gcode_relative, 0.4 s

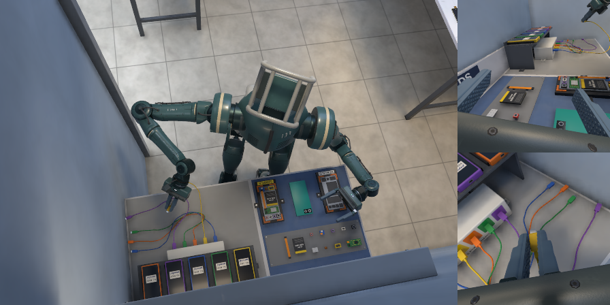R 441 -374 1014, 69 -26 -67, -35 -94 1, 11. L 349 320 1000, 55 -83 -7, -80 -50 -35, 110. Base. Camera 690 -162 2515, -33 0 -94, -13 99 5

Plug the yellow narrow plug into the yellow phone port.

T1 G91 G1 X14.0 Y94.4 Z-0.3 A-0.1 B-0.4 C10.6 S0.0
